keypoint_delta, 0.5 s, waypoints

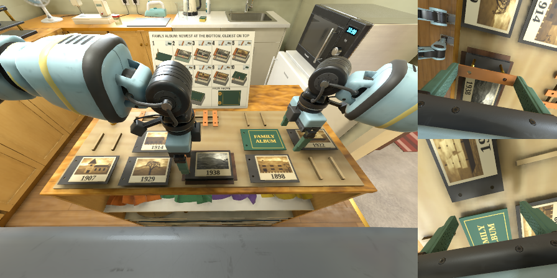R 286 375 313, 2 100 -2, 1 -2 -100, 106. L -64 343 215, 0 100 1, -1 -1 100, 95. Base. Head 0 52. Camera 436, 0 79 62, 100 0 0

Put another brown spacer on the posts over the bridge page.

R534500510 L500500501501500493500500505 B500500500 E499499
